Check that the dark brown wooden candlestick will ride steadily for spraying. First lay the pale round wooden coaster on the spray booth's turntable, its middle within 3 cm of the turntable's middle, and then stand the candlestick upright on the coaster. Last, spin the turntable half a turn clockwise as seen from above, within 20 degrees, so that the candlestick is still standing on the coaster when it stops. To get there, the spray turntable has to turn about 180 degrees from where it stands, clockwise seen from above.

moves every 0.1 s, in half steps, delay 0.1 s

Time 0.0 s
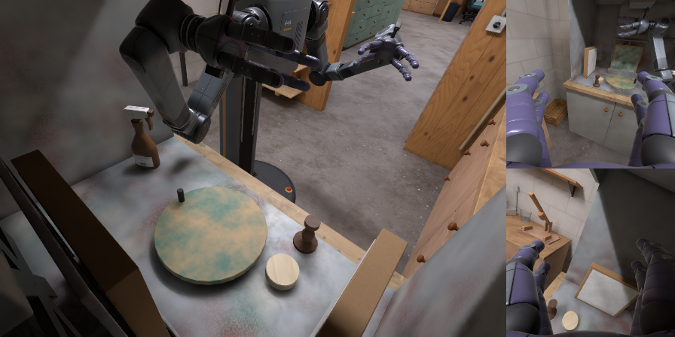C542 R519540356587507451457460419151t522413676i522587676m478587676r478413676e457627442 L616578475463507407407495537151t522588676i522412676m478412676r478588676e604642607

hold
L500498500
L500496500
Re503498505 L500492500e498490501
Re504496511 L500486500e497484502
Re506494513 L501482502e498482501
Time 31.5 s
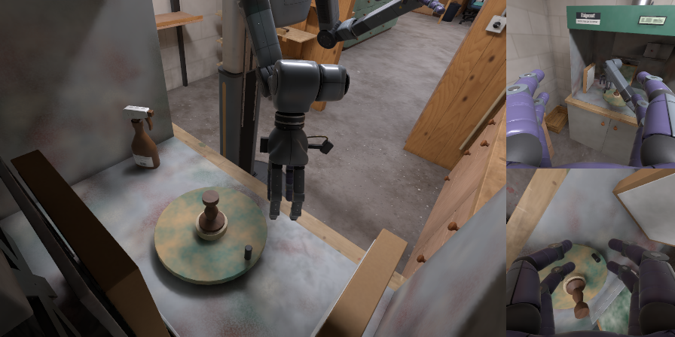C542 R528611355503594467497467406060t522461676i522539676m478539676r478461676e526594472 L617528475463507408407495537151t522588676i522412676m478412676r478588676e604592607

R536468541
R524480528
R512492512
R504498502
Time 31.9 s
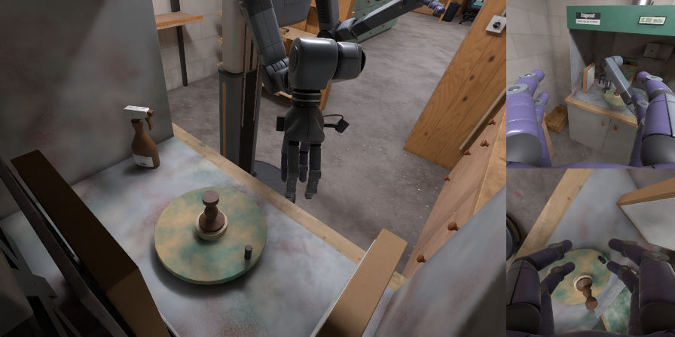C542 R533607360503594467497467406060t522461676i522540676m478539676r478461676e529594476 L617528475463507408407495537151t522588676i522412676m478412676r478588676e604592607

hold
hold
hold
hold
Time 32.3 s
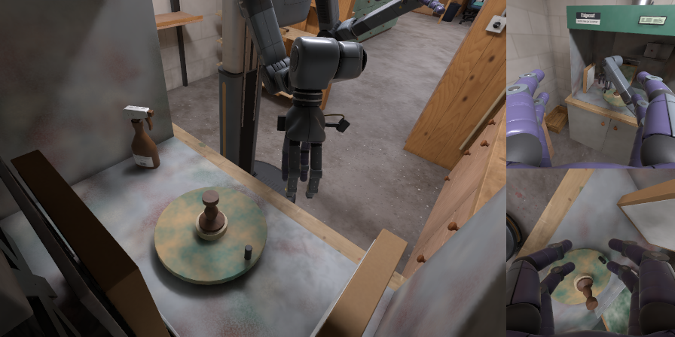C542 R533607360503595468497468405060t522461676i522540676m478539676r478461676e529594476 L617528475463507407407495537151t522588676i522412676m478412676r478588676e604592607

hold
hold
hold
hold
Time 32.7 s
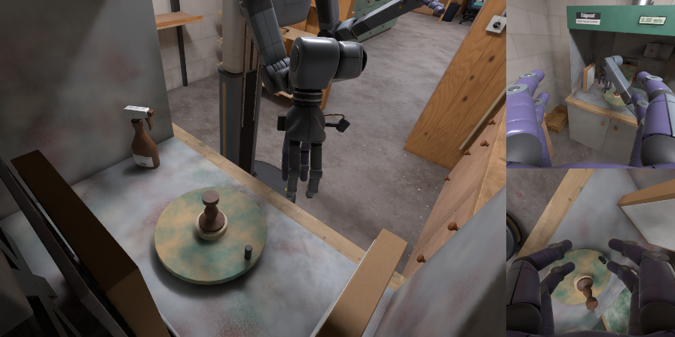C542 R533607360503595468497468405060t522461676i522540676m478539676r478461676e529594476 L617528475463507407407495537151t522588676i522412676m478412676r478588676e604592607

hold
hold
hold
hold
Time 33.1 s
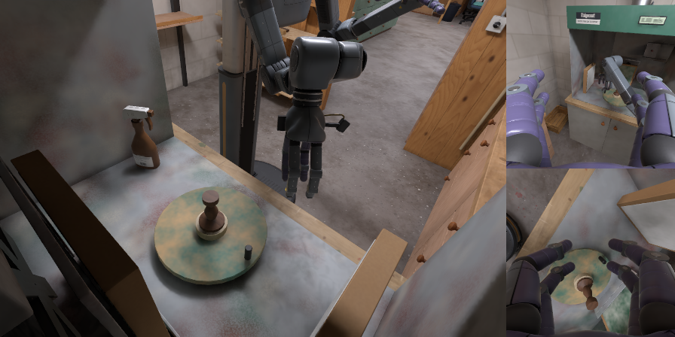C542 R533607359503595468497468405060t522461676i522540676m478539676r478461676e529594476 L617528475463507407407495537151t522588676i522412676m478412676r478588676e604592607

done
